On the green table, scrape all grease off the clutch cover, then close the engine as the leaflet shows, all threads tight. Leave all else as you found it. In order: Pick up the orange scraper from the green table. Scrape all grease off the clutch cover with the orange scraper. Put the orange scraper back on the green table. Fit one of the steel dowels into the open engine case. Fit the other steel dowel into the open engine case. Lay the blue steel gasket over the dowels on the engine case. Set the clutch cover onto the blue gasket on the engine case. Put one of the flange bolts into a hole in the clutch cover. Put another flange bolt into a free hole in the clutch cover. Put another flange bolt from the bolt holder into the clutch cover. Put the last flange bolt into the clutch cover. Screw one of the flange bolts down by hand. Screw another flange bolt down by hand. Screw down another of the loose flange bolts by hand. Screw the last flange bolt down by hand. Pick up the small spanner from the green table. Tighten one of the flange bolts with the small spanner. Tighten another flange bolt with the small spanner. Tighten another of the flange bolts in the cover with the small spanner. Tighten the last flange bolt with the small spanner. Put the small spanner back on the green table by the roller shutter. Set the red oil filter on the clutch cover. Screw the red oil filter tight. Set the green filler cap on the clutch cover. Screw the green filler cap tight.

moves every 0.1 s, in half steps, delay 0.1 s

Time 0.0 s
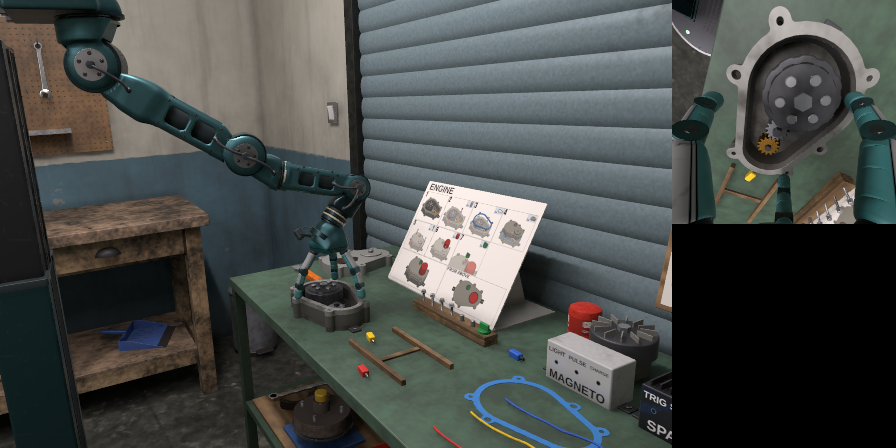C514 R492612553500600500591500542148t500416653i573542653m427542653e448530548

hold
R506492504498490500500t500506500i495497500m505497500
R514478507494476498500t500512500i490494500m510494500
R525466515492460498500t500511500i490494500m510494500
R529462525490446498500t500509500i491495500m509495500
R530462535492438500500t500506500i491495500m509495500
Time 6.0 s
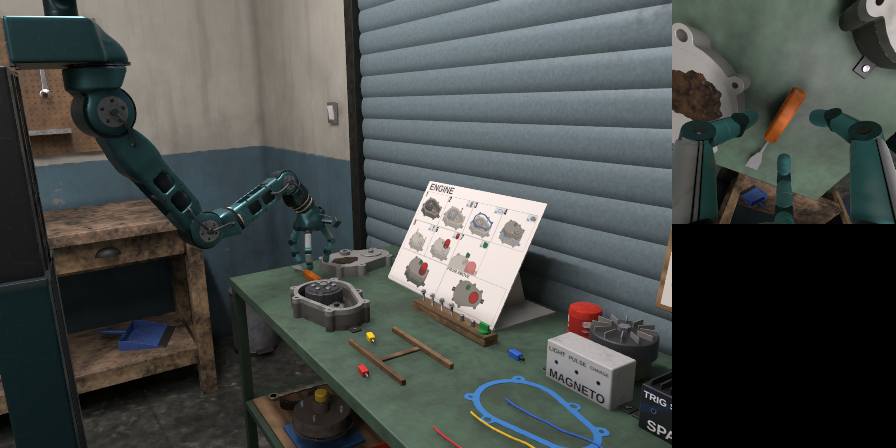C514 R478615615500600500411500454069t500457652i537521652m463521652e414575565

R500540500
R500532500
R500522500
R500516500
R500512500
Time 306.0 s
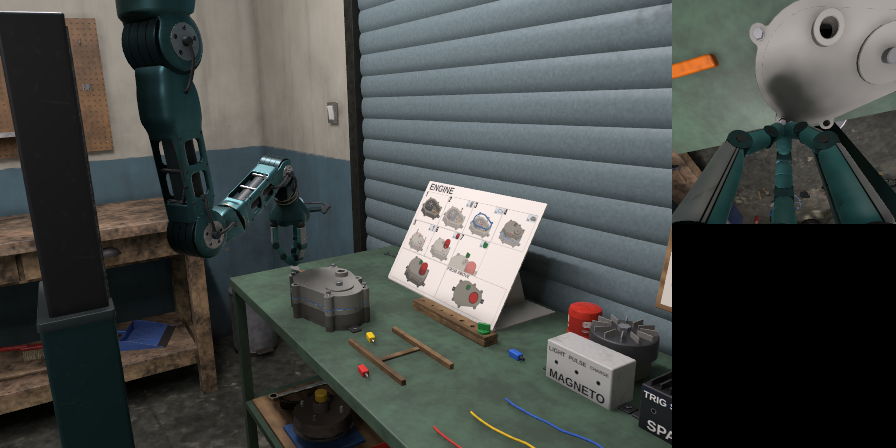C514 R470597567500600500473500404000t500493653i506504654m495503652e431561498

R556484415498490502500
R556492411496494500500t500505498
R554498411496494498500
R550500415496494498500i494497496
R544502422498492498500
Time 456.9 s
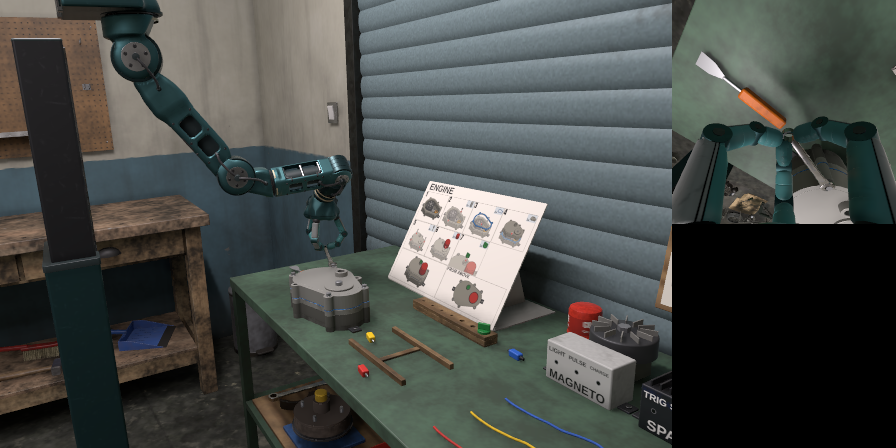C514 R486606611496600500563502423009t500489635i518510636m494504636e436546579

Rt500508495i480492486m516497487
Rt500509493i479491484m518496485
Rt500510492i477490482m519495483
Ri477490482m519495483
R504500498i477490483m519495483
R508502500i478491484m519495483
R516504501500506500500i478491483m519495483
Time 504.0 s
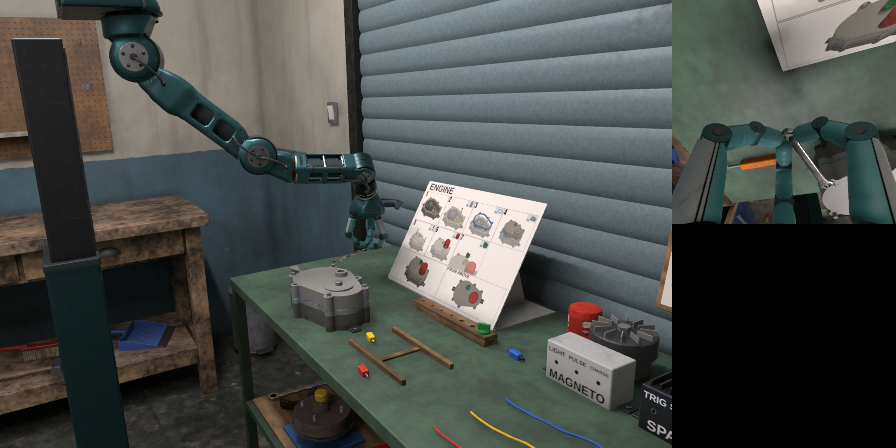C514 R516605608495600500471499404009t500489636i518510636m494503636e451534578

R487502511502486500500t501509493i477494484m519495483
R477504517502478500500t501509493i477494484m519495483
Rt501509493i477494484m519495483
R494500502500494500500t501509493i477494484m519496483
Rt501509493i477494484m519496483
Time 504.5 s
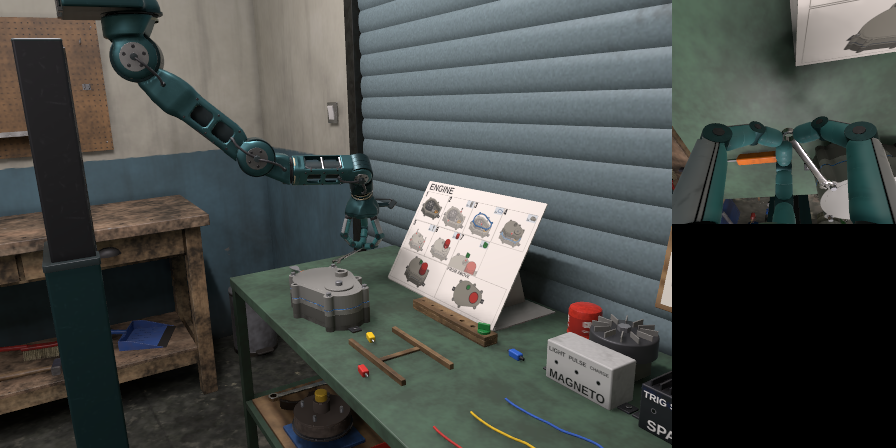C514 R513606610495600501482500402009t500489636i518510636m494503636e449535579

R500500500500500500500t501509493i477494484m519496483
Rt501509493i477494484m519496483
R500502498t501509493i477494484m519496483
R500502494500502500500t501509493i477494484m519496483
R498500492t501509493i477494484m519496483
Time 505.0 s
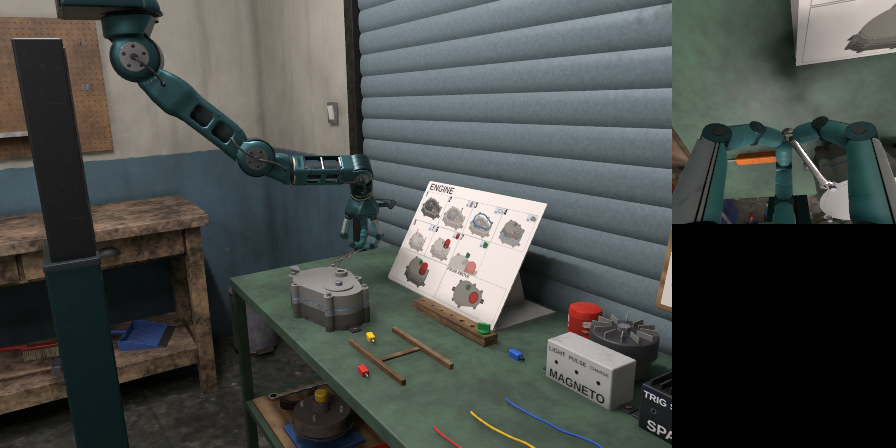C514 R513606610495600501482500402009t500489636i518510636m494503636e449535579

R496500490t501509493i477494484m519496483
R496500490t501509493i477494484m519496483
R496500490t501509493i477494484m519496483
R496500490t501509493i477494484m519496483
R496500490t501509493i477494484m519496483
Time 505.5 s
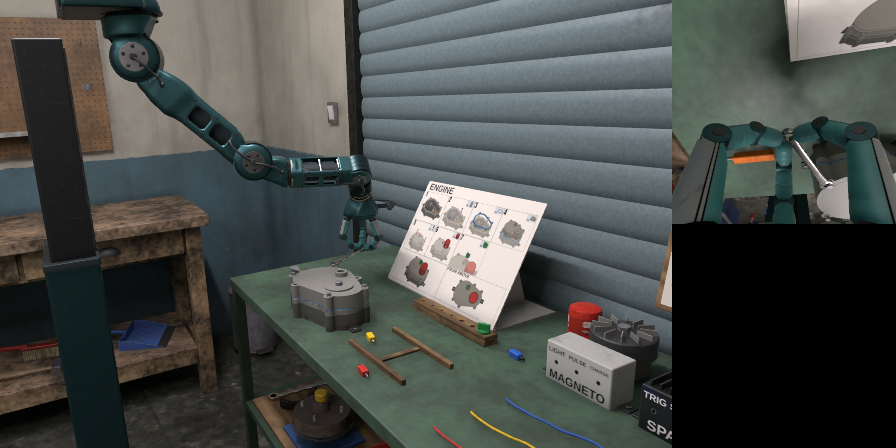C514 R512606607495600501481500402009t500489636i518510636m494503636e448537578

R496500492t501509493i477494484m519496483
R496500492t501509493i477494484m519496483
R496500492t501509493i477494484m519496483
Rt501509493i477494484m519496483
R498500496t501509493i477494484m519496483
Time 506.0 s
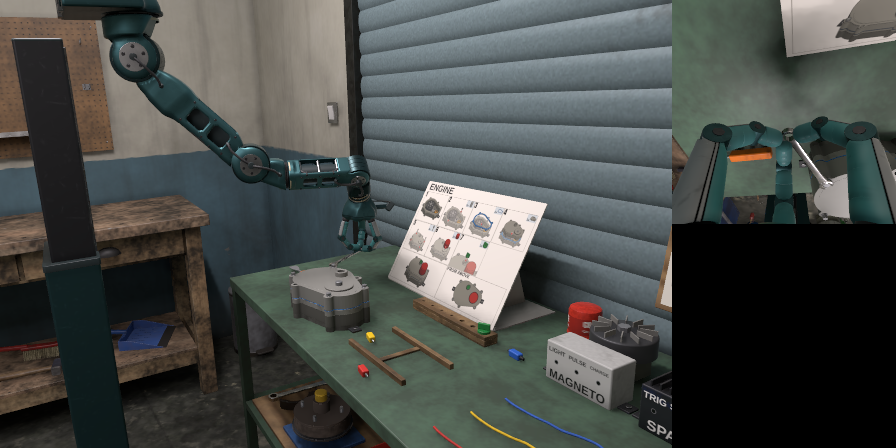C514 R511606606495600501481500402009t500489635i518510636m494503636e446539576

R498500496t501509493i477494484m519496483
Rt501509493i477494484m519496483
Rt501509493i477494484m519496483
Rt501509493i477494484m519496483
R502500494t501509493i477494484m519496483
R506502492t501509493i477494484m519496483
R508502490500502500500t501509493i477494485m519496483
R510502490500506498500t501509493i477495485m519496483
R510502490500510498500t501509493i477495485m519496483
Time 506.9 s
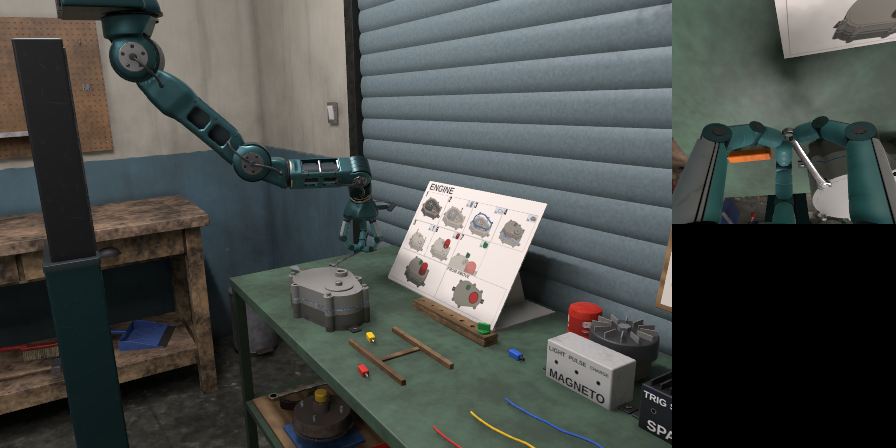C514 R512606605495600501480500402009t500489635i518510636m494503636e447538576

R510502490500510500500t501509493i476494484m519496483
R510502490498510500500t501509493i476494483m519496483
R508500490498510500500t501509493i477494484m519496483
R509500488500510500500t501509493i477494484m519496483
R509500486500510500500t501509493i476494483m519496483
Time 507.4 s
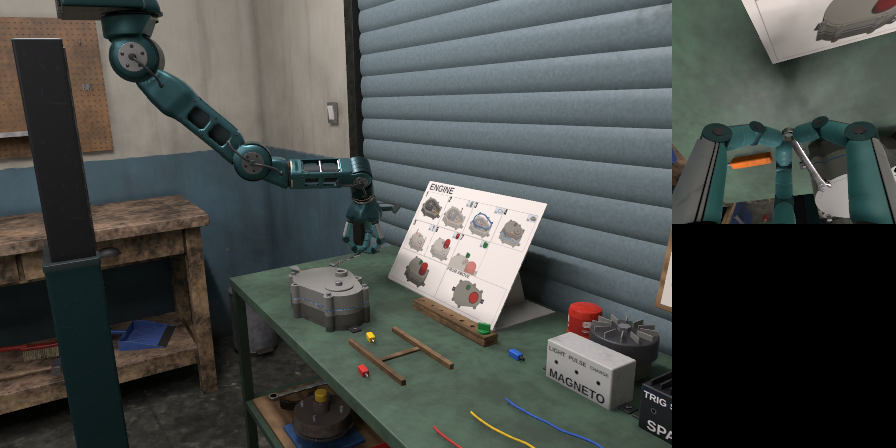C514 R515607603495600501471499404009t500489635i518510636m494503636e448537575

R511500485500510498500t501509493i476494483m519496483
R511500483500510498500t501509493i476494483m519496483
R511498483500512500500t501509493i476494483m519496483
R511500483500512500500t501509493i476494483m519496483
R511500483500510498500t501509493i476494483m519496483
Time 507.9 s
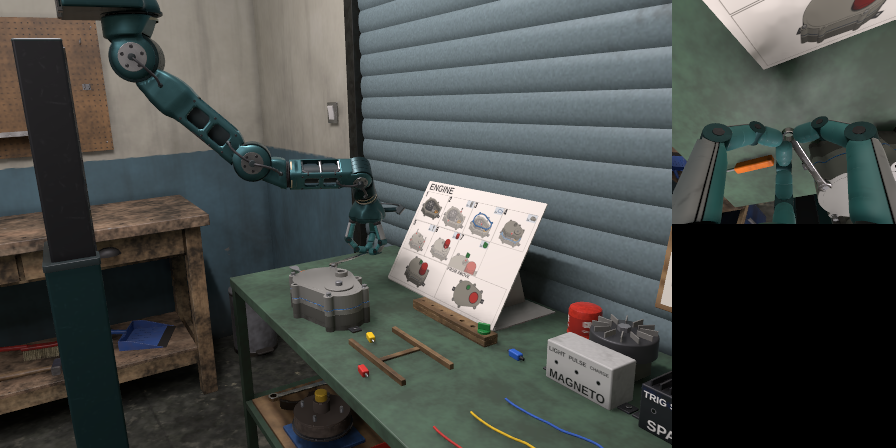C514 R516607601495600502461500408009t500489635i518510636m494503636e448537574

R509500484500510498500t501509493i476494483m519496483
R509500484498512500500t501509493i476494483m519496483
R509500482498512500500t501509493i476494483m519496483
R509500482500510500500t501509493i476494483m519496483
R509500482500510500500t501509493i476494483m519496483
